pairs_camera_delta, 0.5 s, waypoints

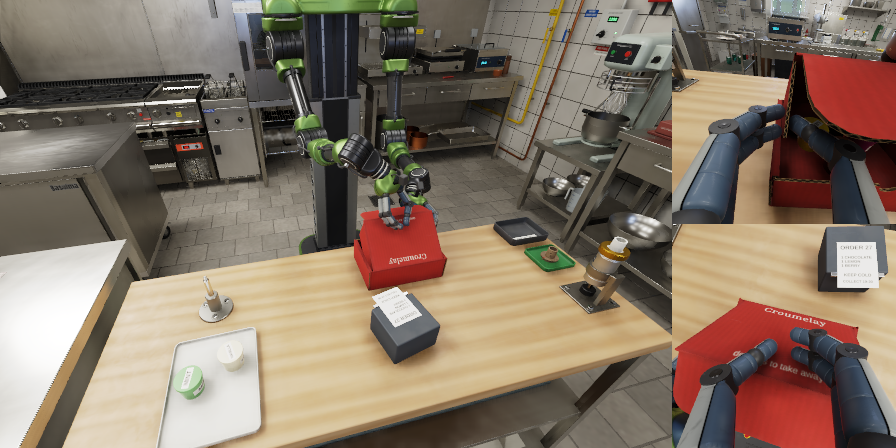R 184 -4 868, 33 94 9, -84 33 -44, 13, tips 0 -16 145, 12 15 146, -12 14 146. L 284 10 950, 22 70 -68, -97 14 -17, 4, tips 0 13 145, 12 -8 145, -12 -9 143. Base. Camera 672, -1 -81 -58

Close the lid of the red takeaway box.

R: position x=+0 y=+0 z=+0 grip=+1 thumb thumb_x=+0 thumb_y=+0 thumb_z=+0 index index_x=+0 index_y=+0 index_z=+0 middle middle_x=+0 middle_y=+2 middle_z=+0 | L: position x=-7 y=-17 z=+23 rotation rx=+0.0 ry=+0.1 rz=-0.1 grip=+8 thumb thumb_x=+0 thumb_y=+3 thumb_z=+0 index index_x=+0 index_y=-6 index_z=+1 middle middle_x=+0 middle_y=-5 middle_z=+2 | base forward=+0 left=+0 turn_left=+0.0
